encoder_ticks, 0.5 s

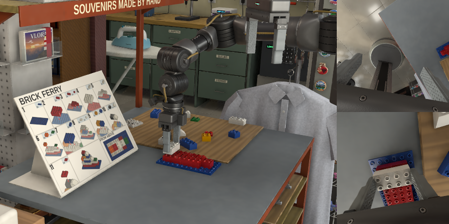R joints 85 56 -105 88 -71 -2 -14, 504 -463 55, 0 0 -100, -69 -72 0, 62. L joints 155 -7 -136 95 -25 60 -159, 458 5 447, 0 0 -100, 0 -100 0, 110. Torso joints 778. Base. Camera 992 965 639, -30 -91 -30, -95 30 3
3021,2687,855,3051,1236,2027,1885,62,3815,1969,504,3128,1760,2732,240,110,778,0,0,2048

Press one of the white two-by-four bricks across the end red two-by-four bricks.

2994,2678,852,3026,1262,2022,1869,50,3811,1964,501,3119,1760,2736,238,110,777,0,0,2048
